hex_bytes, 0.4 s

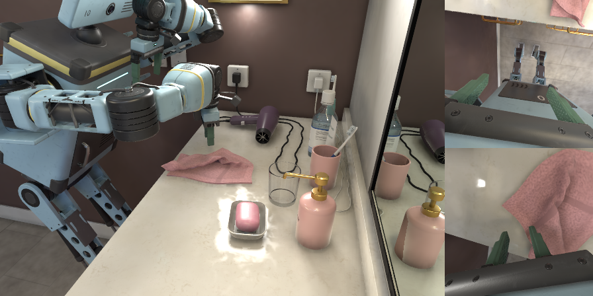R -45 455 941, 0 99 15, 21 14 -97, 38. L -240 276 1022, -16 98 11, -36 5 -93, 110. Camera 522, 0 46 89, 100 1 0

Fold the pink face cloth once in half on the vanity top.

A1B6DD83267677364FA73800800800800800800000
